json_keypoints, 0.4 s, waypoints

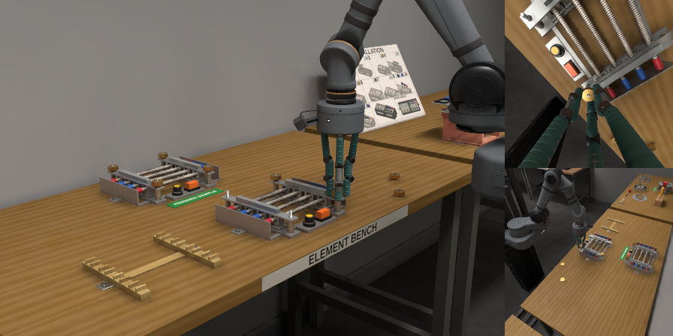R 431 197 55, 0 0 -100, 99 10 0, 25. Base. Camera -287 1232 487, 66 -70 -29, -73 -68 -1
{"arm": {"points": [431.4, 197.1, 174.7, 408.5, 194.6, 54.8, 453.4, 199.3, 54.6]}, "base": [0.0, 0.0, 0.000]}

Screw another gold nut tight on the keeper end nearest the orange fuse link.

{"arm": {"points": [431.5, 197.2, 174.8, 401.1, 194.1, 54.9, 461.1, 199.9, 54.7]}}
